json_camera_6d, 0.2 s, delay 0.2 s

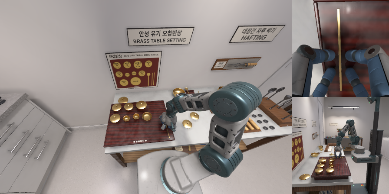R 159 216 757, -1 65 76, -76 -50 41, 36, tips 0 -27 157, 27 0 157, 0 28 157, -28 0 157. Base. Camera 781, 0 -69 -72
{"arm": {"position": [0.159, 0.216, 0.757], "rotation": [-0.645, 0.580, -0.497, -0.764, -0.496, 0.412], "gripper": 0.036, "thumb": [0.000, -0.027, 0.157], "index": [0.027, 0.000, 0.157], "middle": [0.000, 0.028, 0.157], "ring": [-0.028, 0.000, 0.157]}, "base": [0.000, 0.000, 0.000]}

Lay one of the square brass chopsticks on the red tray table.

{"arm": {"position": [0.159, 0.206, 0.748], "rotation": [-0.646, 0.580, -0.496, -0.764, -0.496, 0.414], "gripper": 0.044, "thumb": [0.000, -0.034, 0.159], "index": [0.033, 0.000, 0.158], "middle": [0.000, 0.029, 0.157], "ring": [-0.028, 0.000, 0.158]}, "base": [0.000, 0.000, 0.000]}
